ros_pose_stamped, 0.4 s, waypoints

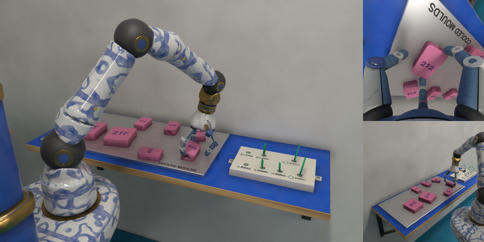R 442 -229 35, -1 23 -97, -3 97 23, 87, tips 0 -44 146, 49 26 147, -48 25 147. Base. Camera -530 -577 584, 85 35 -40, 38 -92 0
pose: {position: {x: 0.4418, y: -0.2288, z: 0.0346}, orientation: {x: 0.016, y: -0.993, z: -0.114, w: 0.004}}
gripper: {position: 0.0866}
thumb: {thumb_x: 0.0000, thumb_y: -0.0442, thumb_z: 0.1463}
index: {index_x: 0.0492, index_y: 0.0262, index_z: 0.1466}
middle: {middle_x: -0.0478, middle_y: 0.0251, middle_z: 0.1466}
base: {forward: 0.0000, left: 0.0000, turn_left: 0.000}

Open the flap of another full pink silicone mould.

pose: {position: {x: 0.4422, y: -0.2445, z: 0.0610}, orientation: {x: 0.020, y: -0.998, z: 0.062, w: 0.003}}
gripper: {position: 0.0830}
thumb: {thumb_x: 0.0000, thumb_y: -0.0445, thumb_z: 0.1464}
index: {index_x: 0.0460, index_y: 0.0261, index_z: 0.1466}
middle: {middle_x: -0.0443, middle_y: 0.0251, middle_z: 0.1466}
base: {forward: -0.0001, left: -0.0001, turn_left: 0.000}
